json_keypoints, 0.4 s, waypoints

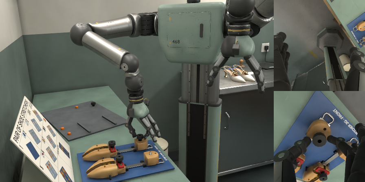R 406 -124 926, 0 6 -100, 1 100 6, 33, tips 0 -27 144, 23 78 145, 0 24 146, -23 79 145. L 498 256 1207, 0 0 -100, 0 -100 0, 126, tips 0 76 145, 23 -74 147, 0 -74 147, -23 -74 147. Base. Camera 1325 354 1429, -85 -45 -29, -45 89 -4
{"right": {"points": [406.0, -131.5, 1046.2, 405.9, -150.4, 924.7, 406.4, -97.1, 928.2], "thumb": [0.0, -26.9, 144.5], "index": [23.0, 77.9, 145.0], "middle": [0.0, 24.1, 146.4], "ring": [-23.0, 78.9, 144.7]}, "left": {"points": [498.6, 256.1, 1326.9, 498.3, 183.0, 1206.9, 498.3, 329.1, 1206.9], "thumb": [0.0, 75.7, 144.9], "index": [23.0, -74.0, 146.6], "middle": [0.0, -74.0, 146.6], "ring": [-23.0, -74.0, 146.6]}, "base": [0.0, 0.0, 0.000]}

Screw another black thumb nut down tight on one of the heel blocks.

{"right": {"points": [411.7, -128.4, 1046.3, 428.7, -140.5, 924.8, 383.6, -107.1, 928.2], "thumb": [0.0, -27.5, 144.4], "index": [23.0, 97.7, 132.8], "middle": [0.0, 24.6, 146.3], "ring": [-23.0, 98.8, 132.4]}, "left": {"points": [498.3, 256.3, 1327.3, 498.2, 183.2, 1207.3, 498.2, 329.3, 1207.3]}, "base": [0.0, 0.1, 0.000]}
